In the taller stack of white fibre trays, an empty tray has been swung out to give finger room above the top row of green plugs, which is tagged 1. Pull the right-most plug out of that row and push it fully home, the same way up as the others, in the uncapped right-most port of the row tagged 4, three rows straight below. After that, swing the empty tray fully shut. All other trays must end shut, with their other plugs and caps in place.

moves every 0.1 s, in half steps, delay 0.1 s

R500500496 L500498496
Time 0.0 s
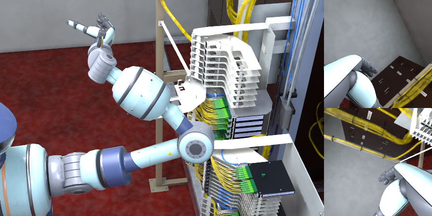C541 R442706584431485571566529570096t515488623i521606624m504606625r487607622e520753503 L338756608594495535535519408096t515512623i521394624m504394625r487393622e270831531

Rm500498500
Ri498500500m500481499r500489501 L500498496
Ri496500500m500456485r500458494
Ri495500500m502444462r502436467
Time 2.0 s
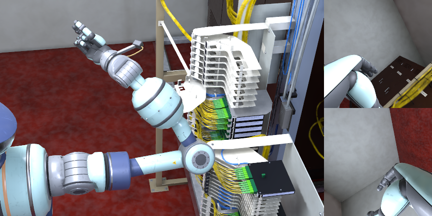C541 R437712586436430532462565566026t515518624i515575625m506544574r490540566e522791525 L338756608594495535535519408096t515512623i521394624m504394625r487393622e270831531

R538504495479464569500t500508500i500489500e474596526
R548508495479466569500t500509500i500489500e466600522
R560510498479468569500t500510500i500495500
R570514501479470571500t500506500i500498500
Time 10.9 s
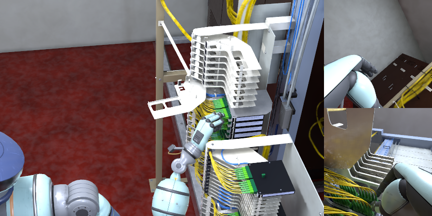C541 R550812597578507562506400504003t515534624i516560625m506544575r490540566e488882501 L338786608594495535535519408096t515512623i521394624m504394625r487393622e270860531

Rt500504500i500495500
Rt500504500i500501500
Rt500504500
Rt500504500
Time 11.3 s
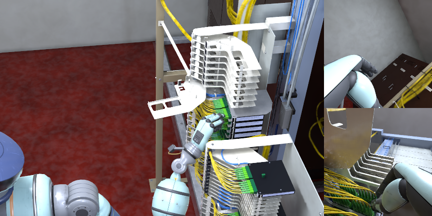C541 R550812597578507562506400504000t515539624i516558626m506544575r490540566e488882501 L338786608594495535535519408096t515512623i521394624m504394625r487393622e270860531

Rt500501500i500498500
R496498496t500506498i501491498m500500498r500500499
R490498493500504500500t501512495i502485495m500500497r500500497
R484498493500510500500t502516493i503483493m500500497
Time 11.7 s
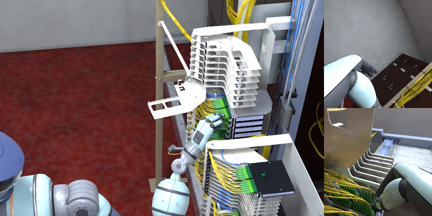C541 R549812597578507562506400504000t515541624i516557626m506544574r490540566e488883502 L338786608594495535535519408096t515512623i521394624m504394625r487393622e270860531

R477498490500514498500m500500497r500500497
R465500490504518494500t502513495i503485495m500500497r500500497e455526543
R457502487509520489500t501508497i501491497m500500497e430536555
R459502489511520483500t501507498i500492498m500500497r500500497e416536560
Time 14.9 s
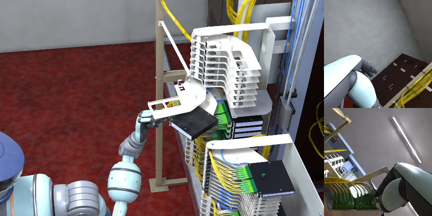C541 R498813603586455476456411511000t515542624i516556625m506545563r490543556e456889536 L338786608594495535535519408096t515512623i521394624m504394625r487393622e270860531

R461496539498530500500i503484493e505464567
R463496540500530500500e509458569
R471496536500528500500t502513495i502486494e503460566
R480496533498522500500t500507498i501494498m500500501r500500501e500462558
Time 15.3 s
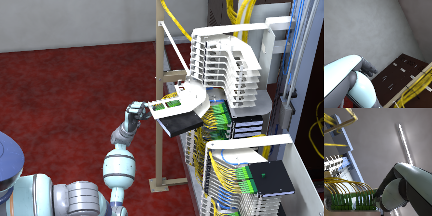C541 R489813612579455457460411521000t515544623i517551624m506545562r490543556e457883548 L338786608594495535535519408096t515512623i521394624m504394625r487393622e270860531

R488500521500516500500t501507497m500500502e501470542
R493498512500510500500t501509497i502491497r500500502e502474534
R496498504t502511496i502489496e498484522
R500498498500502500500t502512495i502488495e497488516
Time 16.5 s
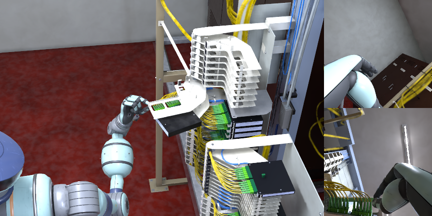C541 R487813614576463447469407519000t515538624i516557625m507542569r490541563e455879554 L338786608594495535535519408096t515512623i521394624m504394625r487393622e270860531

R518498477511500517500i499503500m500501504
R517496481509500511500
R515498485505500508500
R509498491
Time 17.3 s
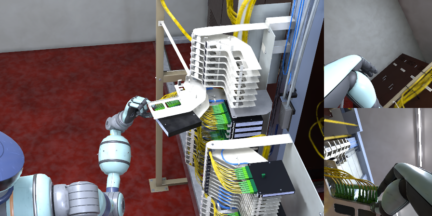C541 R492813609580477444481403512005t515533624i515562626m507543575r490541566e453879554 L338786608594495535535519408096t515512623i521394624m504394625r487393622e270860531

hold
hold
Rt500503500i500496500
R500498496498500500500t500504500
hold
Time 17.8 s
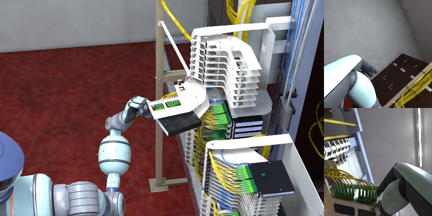C541 R492813609580477444481403512003t515534624i515561626m507543575r490541566e453879554 L338786608594495535535519408096t515512623i521394624m504394625r487393622e270860531

Rt500503500i501496500
R500500496t500503500i500501500
Rt500503500i500501500
Rt500503500
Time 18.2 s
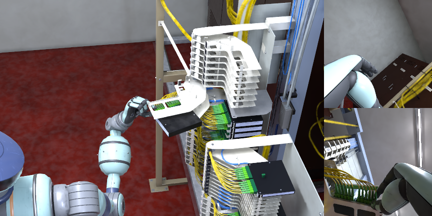C541 R492813609580477444480403512000t515538624i516559626m507543575r490541566e453879554 L338786608594495535535519408096t515512623i521394624m504394625r487393622e270860531

R498498498t500503501
R496498502500504500500t500504500i500499500
R491498507500508500500t500502499i500496499
R487498513500512500500t500506497i501491497m500500498r500500499
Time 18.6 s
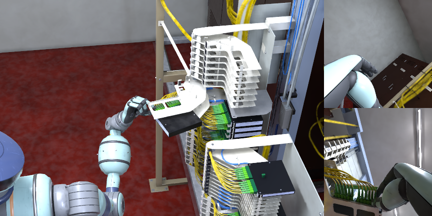C541 R491813610578477442481403513000t515541625i516559626m507543575r490541566e453878555 L338786608594495535535519408096t515512623i521394624m504394625r487393622e270860531

R485496517500512500500t501506497i502490497m500500497r500500497
R487496517500512502500i501492498m500500497
R489498513502512502500t501505499i501494499m500500497r500500497
R491498509502508500500t501507498i501493498m500500497r500500497
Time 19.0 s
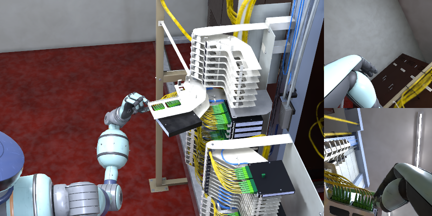C541 R487813614572478435483403515000t515543623i516553625m507543571r490541563e451873561 L338786608594495535535519408096t515512623i521394624m504394625r487393622e270860531

R494498506500506500500t500498501i500501501m500500503r500500503
R498498500t500500501i500497500
Rt500502499i500496498
Rt501511496i502488495m500500498r500500499
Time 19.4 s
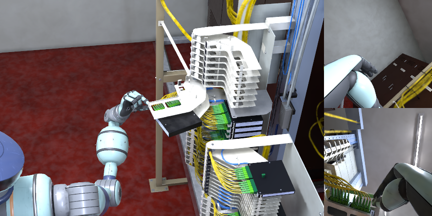C541 R486813615571477433483403515000t515541625i516553626m507543574r490541565e450872563 L338786608594495535535519408096t515512623i521394624m504394625r487393622e270860531

Rt502515494i503486494r500500497
Rt501512496i502489496
R502498494502498502500t501504498i501496498m499500500r501500500
R507498488506496504500t500493500i499505500m500500502r500500502
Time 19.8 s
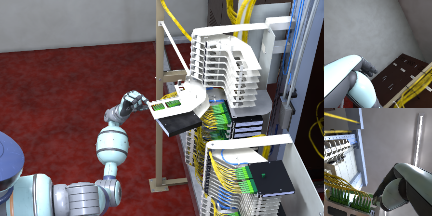C541 R487813615571478433484402514000t515543624i517553625m506543571r490541563e450872563 L338786608594495535535519408096t515512623i521394624m504394625r487393622e270860531

R511496481507494509500t500489500i498509500m500500503r500500503
R514496477509492511500i499508501
R518498477509492511500i499505501
R518496477509494511500e502496504
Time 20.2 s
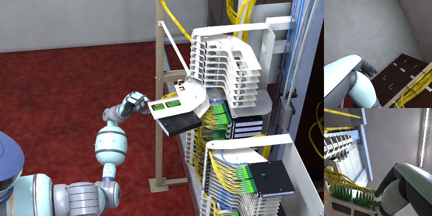C541 R490813611576488436490401507004t515533624i516561626m506543574r490541566e449873561 L338786608594495535535519408096t515512623i521394624m504394625r487393622e270860531

R516496479507496509500e508494507
R513496483506498506500e508492507
R509498487t500500501
R505498488
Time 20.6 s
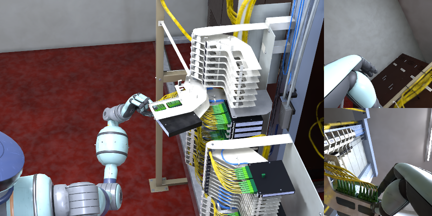C541 R492813608578494437495400503005t515532624i516561626m506543574r490541566e451874560 L338786608594495535535519408096t515512623i521394624m504394625r487393622e270860531

hold
Rt500501500i499500500
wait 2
R503498492502500502500
R505498488
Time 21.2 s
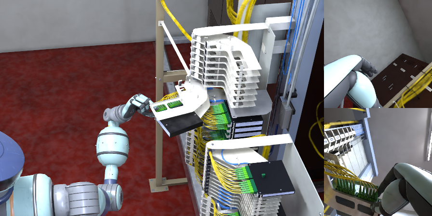C541 R493813608578495437495400503004t515533625i515561626m506543574r490541566e451875560 L338786608594495535535519408096t515512623i521394624m504394625r487393622e270860531

R503498490
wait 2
Rt500502500i500499500
Rt500505500
Rt500505500i500499500
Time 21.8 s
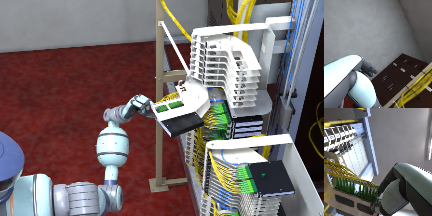C541 R493813607578495437496400503003t515534625i515561626m506543574r490541566e451875560 L338786608594495535535519408096t515512623i521394624m504394625r487393622e270860531

Rt500505500i500500499
Rt500505500i500500499
Rt500505500i500501500
Rt500504498i500497499
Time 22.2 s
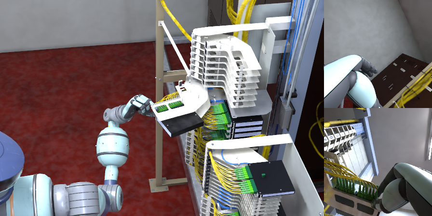C541 R493813607578495437496400503000t515539625i516560625m506543574r490541566e451875560 L338786608594495535535519408096t515512623i521394624m504394625r487393622e270860531

Rt501511495i502488496m500500498r500500498
Rt502519491i504480492m500500497r500500497
Rt502521491i504478491m500500497
Rm500500497r500500497
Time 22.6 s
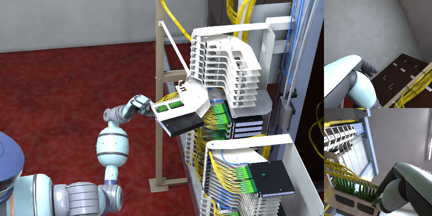C541 R493813607578495437496400502000t515541624i517559625m506543572r490541564e451875560 L338786608594495535535519408096t515512623i521394624m504394625r487393622e270860531

Rm500500497r500500497
Rm500500497
Rt503520491m500500497r500500497
hold
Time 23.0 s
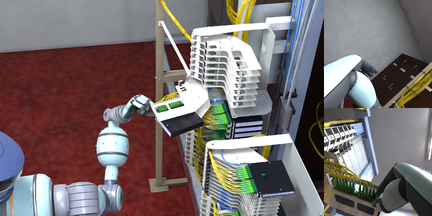C541 R493813607578495437496400502000t515541624i516559625m507544568r490541559e451875560 L338786608594495535535519408096t515512623i521394624m504394625r487393622e270860531

Rt502515494i503484494m500500498
Rt501505498i501495498m500500501r500500501
Rt500499500i499500500
Ri499501500
Rt500499500r500500501
R502498496
R502500496
hold
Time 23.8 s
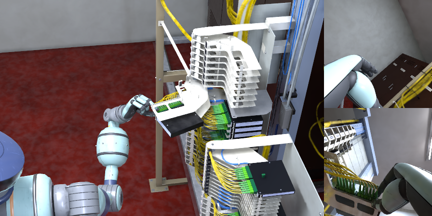C541 R493813607578495437496400503000t515539624i516561625m507544568r490541560e451875559 L338786608594495535535519408096t515512623i521394624m504394625r487393622e270860531

hold
R502498496i500500499
hold
hold
hold
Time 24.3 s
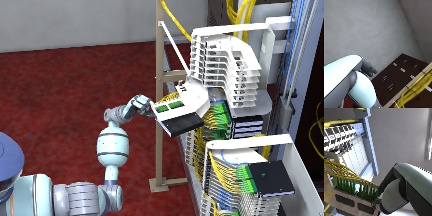C541 R494813607578495437496400503000t515539624i516561624m507544568r490541560e452875559 L338786608594495535535519408096t515512623i521394624m504394625r487393622e270860531

Rt500499501i500504501m499500506r500500506
Rt500503501
Ri499504501
Rt500505500
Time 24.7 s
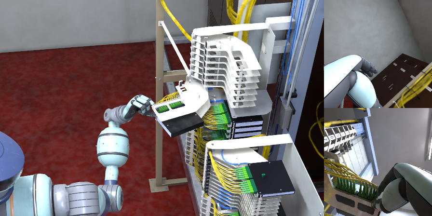C541 R494813607578495437496400503000t515539625i516564625m506543574r490541566e452875559 L338786608594495535535519408096t515512623i521394624m504394625r487393622e270860531

Rt501509496i501492498m500500499r500500499
Rt502518492i503482494m500500497r500500497
Rt503524488i504476491
Rt503523489m500500497r500500497
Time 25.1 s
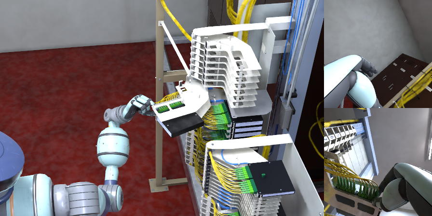C541 R494813607578495437496400502000t515542624i516560624m506544572r490541564e452875559 L338786608594495535535519408096t515512623i521394624m504394625r487393622e270860531

Rt503524489m500500497r500500497
Rm500500497
Rm500500497r500500497
Rm500500497
Rm500500497r500501497
R500498498502500502500
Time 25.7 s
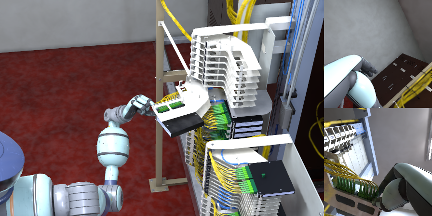C541 R494813607578495437496400502000t515542624i516560624m506544566r490541559e452875559 L338786608594495535535519408096t515512623i521394624m504394625r487393622e270860531

R500498496506500506500m500500497r500501497
R500498496509498513500
hold
R502498496504500504500t503523489m500501499r500501499
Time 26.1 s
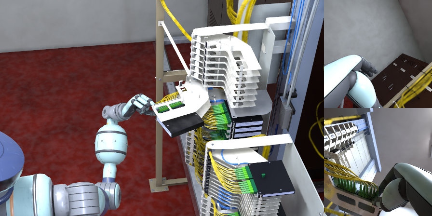C541 R493813607578502438502400498000t515543624i516560625m506544564r490542556e449874561 L338786608594495535535519408096t515512623i521394624m504394625r487393622e270860531

R502500496
hold
Rt504528486i505474488
Rt507541472i509461475r500500501
Rt508545467i510457470
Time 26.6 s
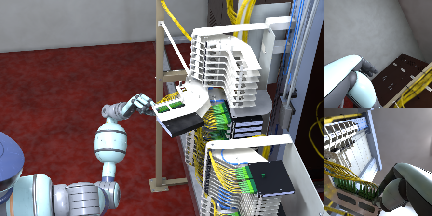C541 R494813607578503438502400497000t515543624i516560625m506545563r490543556e449873562 L338786608594495535535519408096t515512623i521394624m504394625r487393622e270860531

Rt509546466i511456469
R500500496
Rt509544467r500500499
Rt509543468
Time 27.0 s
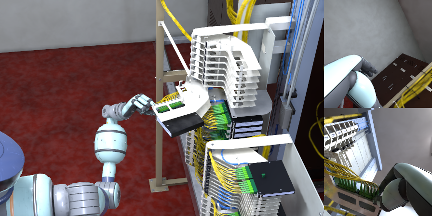C541 R494814607578503438502400497000t515545623i516562624m506545563r490543556e449873562 L338786608594495535535519408096t515512623i521394624m504394625r487393622e270860531

hold
hold
R500496496
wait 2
R498496498500502500500
R496496500
R494496502500504500500
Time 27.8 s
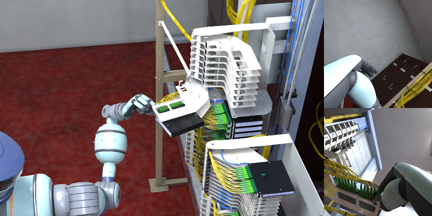C541 R494814607578503437502400497000t515545623i516561624m506545563r490543556e449873562 L338786608594495535535519408096t515512623i521394624m504394625r487393622e270860531

R494496504500504500500
R496496504
R496496502
R498496502
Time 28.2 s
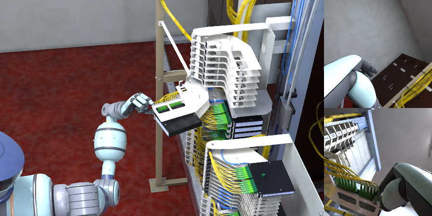C541 R492814608576503435502400497000t515545623i516561624m506545563r490543556e448872563 L338786608594495535535519408096t515512623i521394624m504394625r487393622e270860531

R498496504
hold
R500496500500500500500
hold
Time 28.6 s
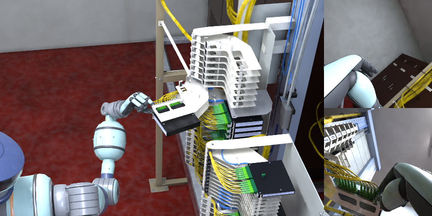C541 R492814609576503435502400497000t514545623i516561624m506545563r490543556e448871564 L338786608594495535535519408096t515512623i521394624m504394625r487393622e270860531

hold
R498496500500504500500
R494496504500506500500
R489496507500508500500
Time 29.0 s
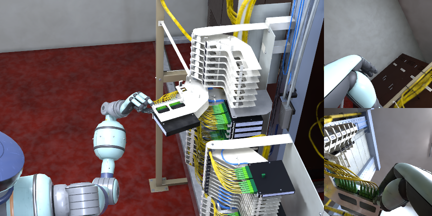C541 R491814609575503434502400497000t515545623i516561624m506545563r490543556e448870565 L338786608594495535535519408096t515512623i521394624m504394625r487393622e270860531

R487494511500510500500
R489494511500510500500
R491496509500508500500
R493496508500506500500
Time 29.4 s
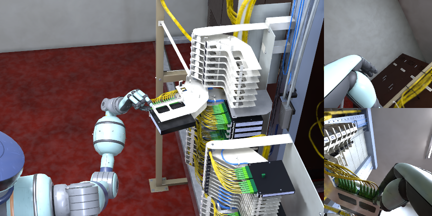C541 R489814612570503429501400497000t515544623i516561624m506545563r490543556e447866569 L338786608594495535535519408096t515512623i521394624m504394625r487393622e270860531

R494496506500506500500
R496496504500504502500
R498496500500504502500
R498496498500502500500
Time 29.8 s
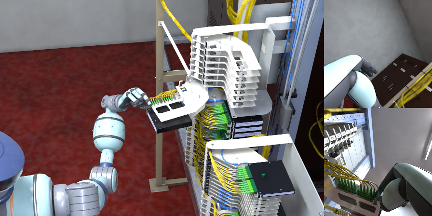C541 R487814614567504426502400496000t515544623i516561624m506545563r490543556e447863571 L338786608594495535535519408096t515512623i521394624m504394625r487393622e270860531

hold
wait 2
R498496500
R496496502498502500500
R496496504
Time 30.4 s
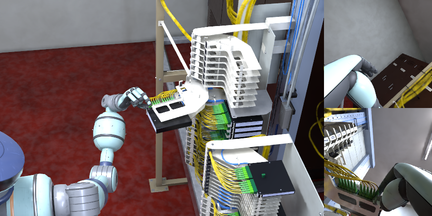C541 R487814614566504425502400496000t515544623i516561624m506545563r490543556e447862572 L338786608594495535535519408096t515512623i521394624m504394625r487393622e270860531

R496496506
R493496508
R493498508
Rt509539471
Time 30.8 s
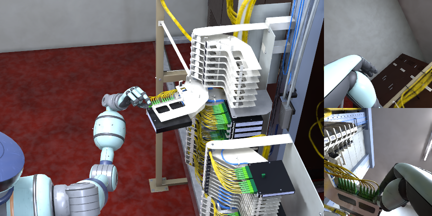C541 R486813615566503425501400497000t515550621i516557623m506545563r490543556e446861573 L338786608594495535535519408096t515512623i521394624m504394625r487393622e270860531

Rt508537471i510459472
R504500496t509531476i509460473
Rt503488506i499508502m500499512r500497511
Rt506506499i502488496m500498510r500498509
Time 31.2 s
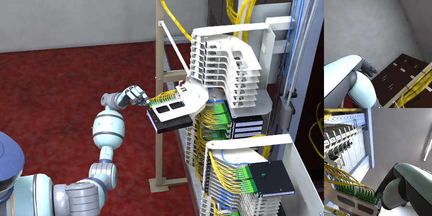C541 R486813616566503425501400497000t511555618i517558623m506545563r490543556e446861573 L338786608594495535535519408096t515512623i521394624m504394625r487393622e270860531

Rt508525485i505470484m500499506r500499505
Rt510536474i508461475m500500497r500500497
Rt511538470i508459471m500500497r500500497
Rt505480505i498504502m500499504r500500504
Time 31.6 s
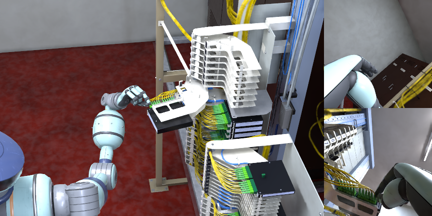C541 R486813616566503425501400497000t509555619i518555623m506545570r490540562e446861573 L338786608594495535535519408096t515512623i521394624m504394625r487393622e270860531

Rt505476506r500500505
hold
Rt507484505
hold
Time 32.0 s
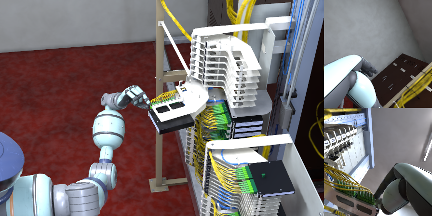C541 R486813616566503425502400497000t513536623i516559625m506543574r490540566e446861573 L338786608594495535535519408096t515512623i521394624m504394625r487393622e270860531

hold
hold
hold
hold
R503498490500498494500
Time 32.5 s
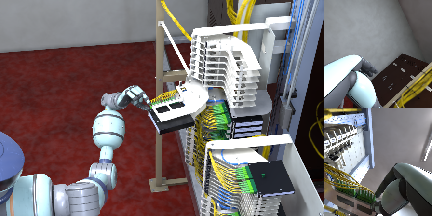C541 R486813616566503425502400497003t515533625i516560625m506543574r490540566e446861573 L338786608594495535535519408096t515512623i521394624m504394625r487393622e270860531

R505498486501496490500
R511500483503496490500
R511500481503496492500
R509500481502496494500
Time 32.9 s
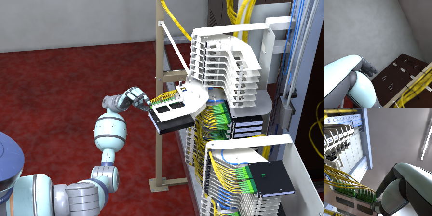C541 R488813614568500427495400496004t515533625i516560625m506543574r490540566e449864570 L338786608594495535535519408096t515512623i521394624m504394625r487393622e270860531

R507498482500496498500
R503498488500498500500
hold
hold
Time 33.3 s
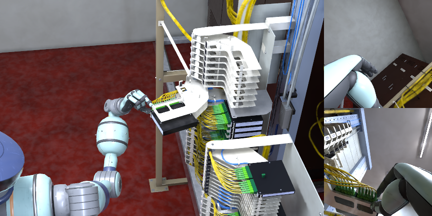C541 R489813612570499428494400496004t515533625i516560625m506543574r490540566e450866568 L338786608594495535535519408096t515512623i521394624m504394625r487393622e270860531

hold
R507496490500496500500
R511496483502494500500
R516498479502490500500
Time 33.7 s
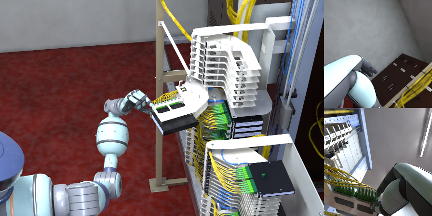C541 R490813611571499430494400495004t515533625i516560625m506543574r490540566e451868567 L338786608594495535535519408096t515512623i521394624m504394625r487393622e270860531

R515498481500488500500
R511498483500488500500
R509498487500490500500
R505500490
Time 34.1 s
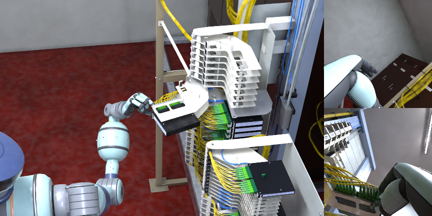C541 R493813608577499436494400494004t515533625i516560625m506543574r490540566e452872563 L338786608594495535535519408096t515512623i521394624m504394625r487393622e270860531

hold
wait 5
R502500498
Re487490511
hold
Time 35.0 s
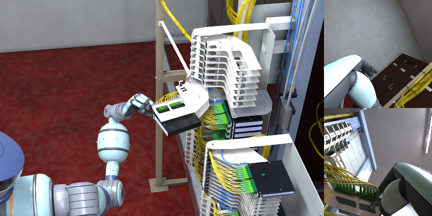C541 R493813608577499437494400494004t515533625i515561625m506543574r490540566e452872562 L338786608594495535535519408096t515512623i521394624m504394625r487393622e270860531

hold
R500498496
R498498496
hold
hold
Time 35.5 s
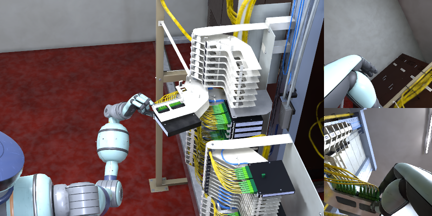C541 R493813608577499437494400494004t515533625i515561625m506543574r490540566e451872562 L338786608594495535535519408096t515512623i521394624m504394625r487393622e270860531

hold
Rt500505500
Rt500507500
hold
Rt501506498i501494498
